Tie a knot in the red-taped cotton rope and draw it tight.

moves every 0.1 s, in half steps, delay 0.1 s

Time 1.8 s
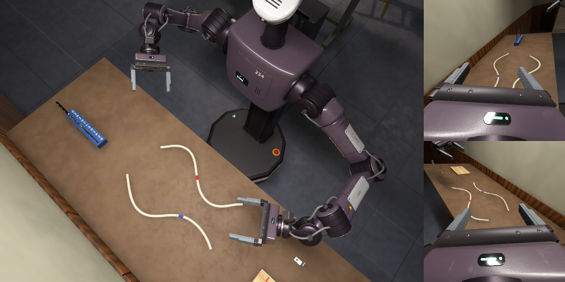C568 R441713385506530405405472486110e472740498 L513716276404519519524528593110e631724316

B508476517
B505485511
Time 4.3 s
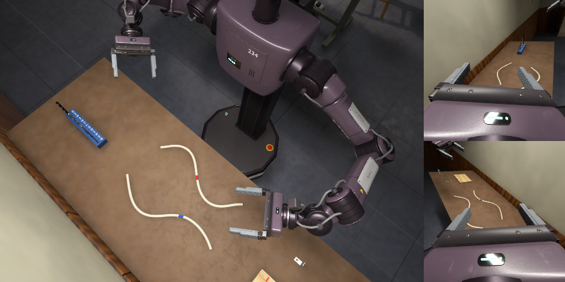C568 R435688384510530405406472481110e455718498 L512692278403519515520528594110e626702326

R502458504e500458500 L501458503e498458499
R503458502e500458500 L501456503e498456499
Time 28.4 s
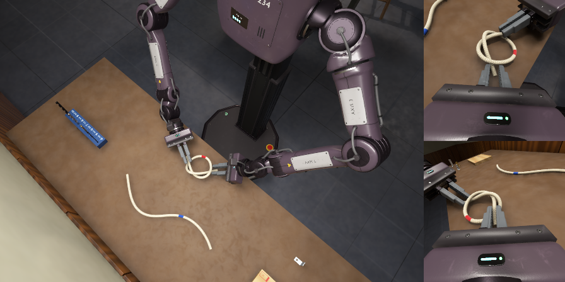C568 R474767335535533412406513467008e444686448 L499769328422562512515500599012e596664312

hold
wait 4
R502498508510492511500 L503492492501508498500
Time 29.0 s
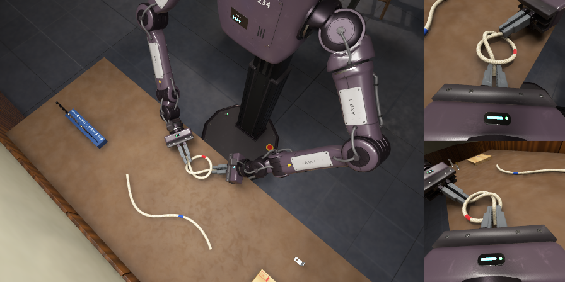C568 R474767335535533412406513467008e444686448 L499769328422562512515500599008e596664312

R498486511517484522500 L503484480499516497500
R490478513518480525500 L503482472498522496500
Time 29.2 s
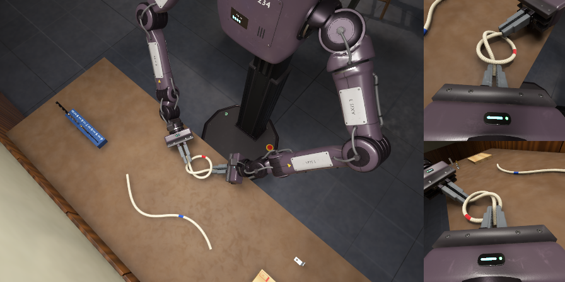C568 R474766336536536414407511465008e443685448 L499769328423562514517500598008e596663312

R485476512514476523500 L506482471500526496500
R482480515513472517500 L506480471499528497500
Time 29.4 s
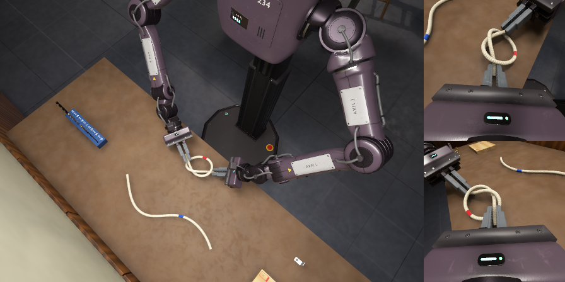C568 R473764337538546420409504459008e437679448 L500767324425563519525501597008e596660310

R476484516514470511500 L505480473498530499500
R472488518513468510500 L503482472500532500500
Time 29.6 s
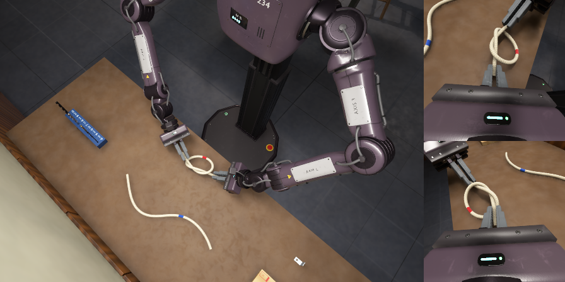C568 R471762338543552426413500450008e433674446 L500765321428564527535500593008e595658308

R466490521513468510500 L503482469501534498500
R456492525511470509500 L504482467499536497500
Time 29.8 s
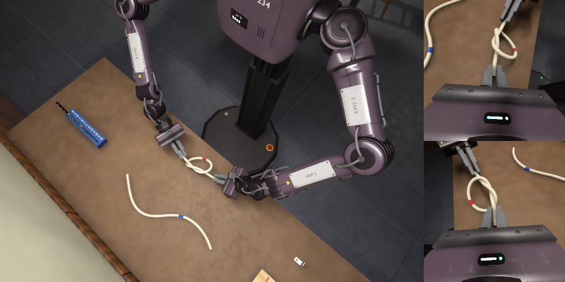C568 R468761340549557434420500440008e430670443 L500763318432564536547500588008e592655306

R453492527509472508500 L506484464498532499500
R453496530507482504500 L513490463500520500500
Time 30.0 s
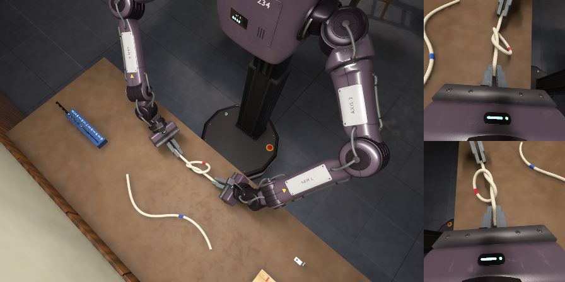C568 R464760342554562443427500431008e427666440 L500761314438564545558500581008e587653305

R458500530503492502500 L519498465500510500500
R462508531 L525506466
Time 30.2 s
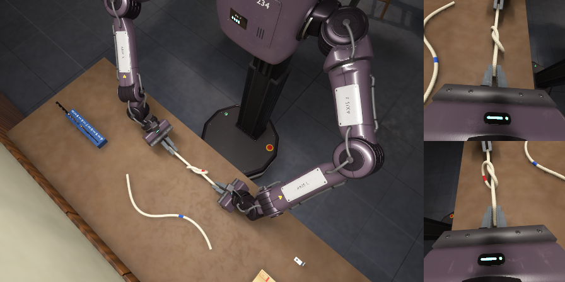C568 R459759345557564449433500426008e426663439 L501760310441564550565500576008e584652304

R463512529 L529512468
R465514530 L531514470
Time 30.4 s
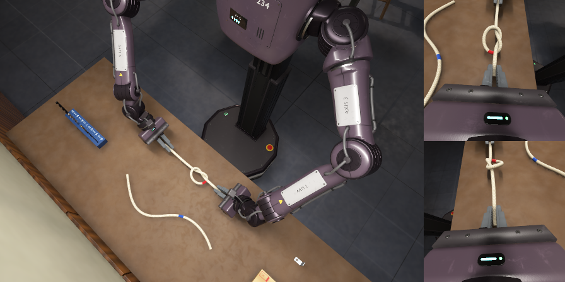C568 R456760347558564449434500425008e425662440 L503760306442563551566500575008e583653304

R463514529 L532514468
R466512528 L532512471
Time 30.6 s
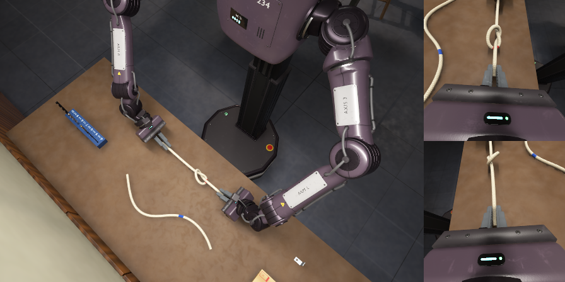C568 R453761350558564449434500425008e425662440 L505761303442563552566500575008e583654304

R470508526 L530508474
R470508526 L530506474
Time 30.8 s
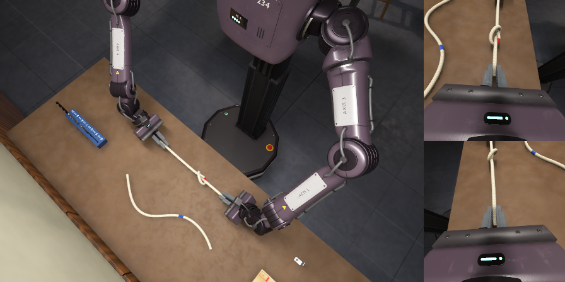C568 R450762352558563449434500425008e425662441 L507763301442563552567500574008e582655305

R469506528 L530506474
R466506528 L533506473
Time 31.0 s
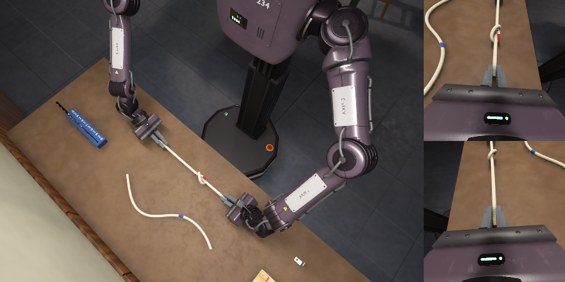C568 R449763353559563449434500425008e425662441 L509763300442562552567500574008e582655305

R462508531 L534504472
R460508534 L538504469
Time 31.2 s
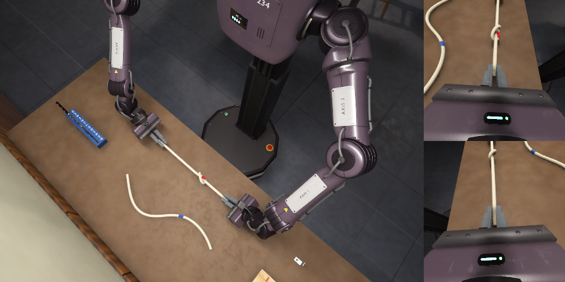C568 R448763353559562449435500424008e425662442 L509763299441561553567500574008e582656305

R458508538 L543506468
L542506467
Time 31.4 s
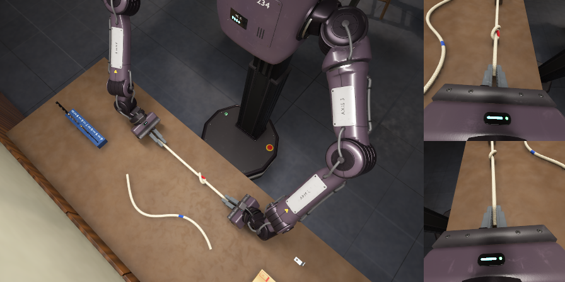C568 R448763354560561448435500424008e425662442 L510763298441561554567500574008e582656305

hold
hold
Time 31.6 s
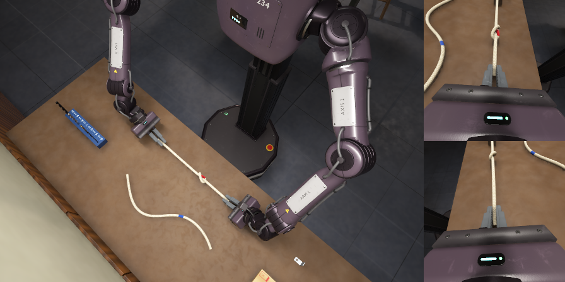C568 R448763354561561448435500424008e425662442 L510763299441560554568500574008e582657305

L539504468
L536504468
R465510526 L530504474
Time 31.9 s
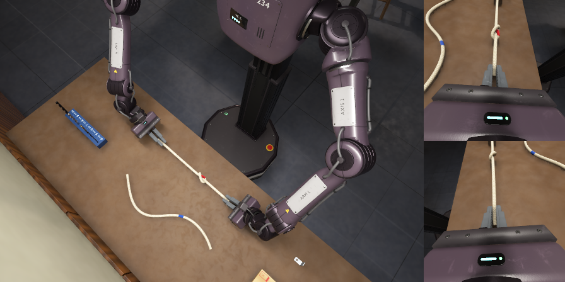C568 R448763354561560448435500424008e425662442 L510763299441560554568500574008e582657305

R475510518 L520506482
R485510512 L515506488
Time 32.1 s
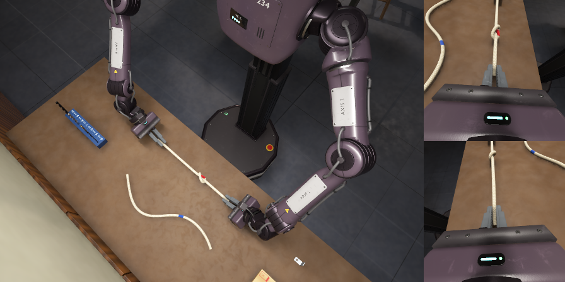C568 R448763354560561448435500424008e426662442 L510764299441561553567500574008e582657305

R492508505 L507506497
R500510500 L501508503
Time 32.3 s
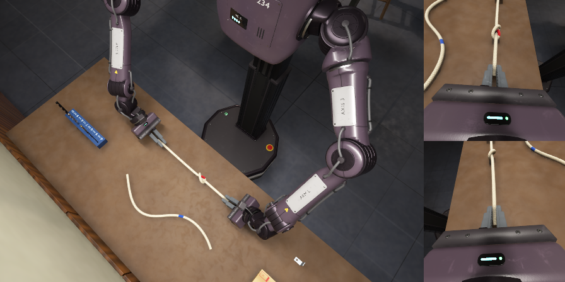C568 R448764354558563449434500425008e426662441 L510764299442562552567500575008e582656305

R507512497 L495512509
R509514496 L492516509
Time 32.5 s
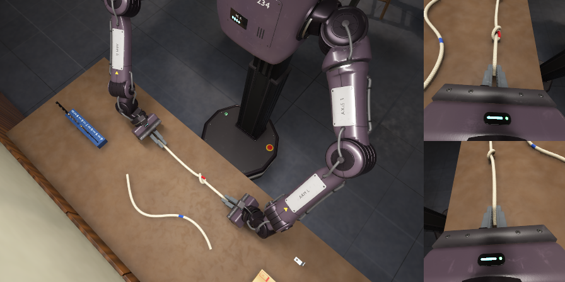C568 R448765353557564450434500425008e426663441 L509765299442564551566500575008e582656305

R508516495 L494516510
R506510499 L497510508
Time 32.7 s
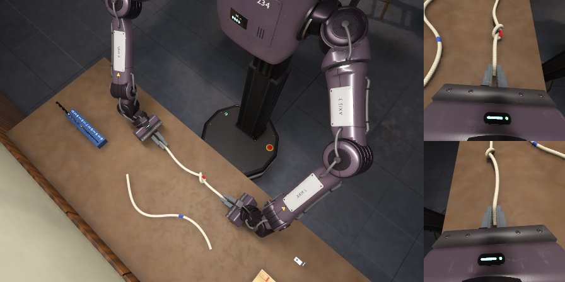C568 R449767353557565450434500425008e427664440 L509767300442564551566500575008e581657306

hold
R502498501
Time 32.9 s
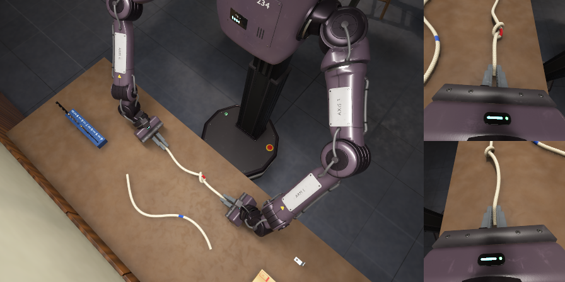C568 R449768352557565450434500425008e427665439 L508768300442564551566500575008e580659306

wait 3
R499498502
hold
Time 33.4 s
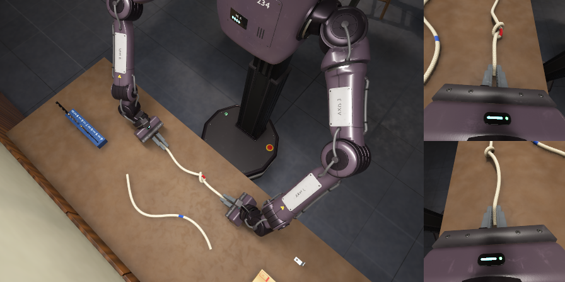C568 R449768352557565450434500425008e427665439 L508768300442564551566500575008e580659306

hold
R502500501
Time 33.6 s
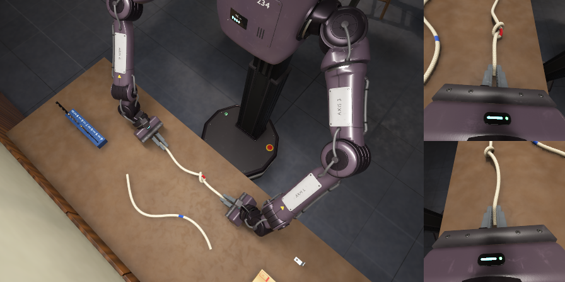C568 R449768352557565450434500425008e427665439 L508768300442564551566500575008e580659306

hold
hold
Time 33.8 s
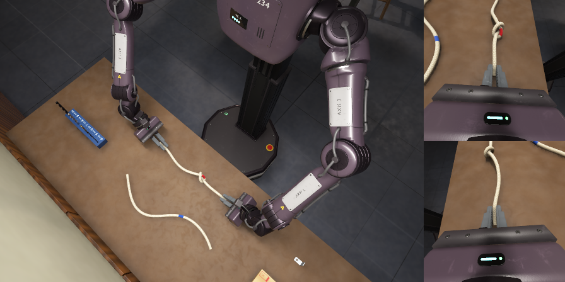C568 R449768352557565450434500425008e427665438 L508768300442564551566500575008e580659306

R501498503
R501498503500500500540 L499498502500500500540
R501498503500500500540 L501498503500500500540
R501498503500500500540 L501498503500500500540
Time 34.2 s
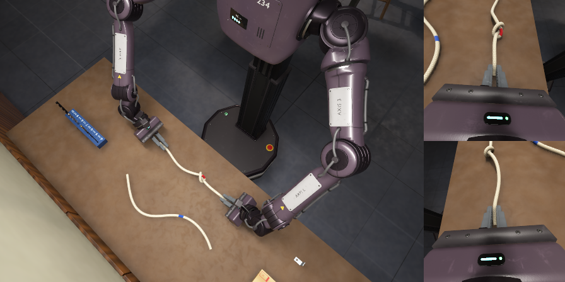C568 R449768352557565450434500425008e427665438 L508768300442564551566500575008e580659306

R501498503500500500540 L502498501498500499540
R501498503500500500540 L501498503500500500534
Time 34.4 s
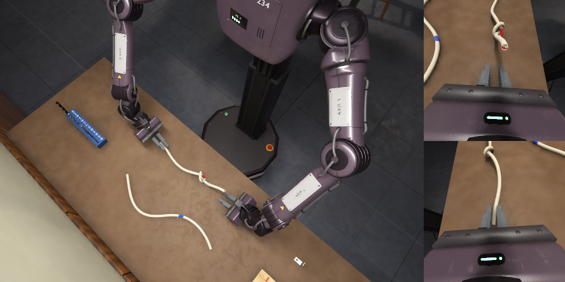C568 R449768352557565450434501425017e427665438 L508768300442564551566500575026e580659306

R501498503500500500528 L501498503500500500500
hold
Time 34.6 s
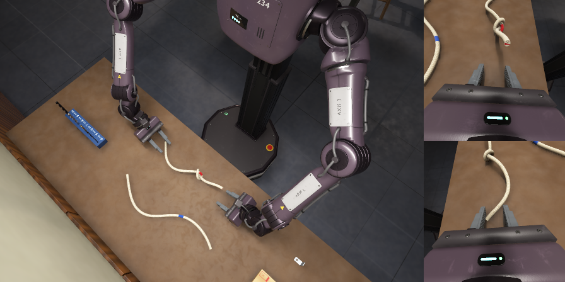C568 R449768352557565450434501425046e427665438 L508768300442564551566500575048e580659306

hold
hold
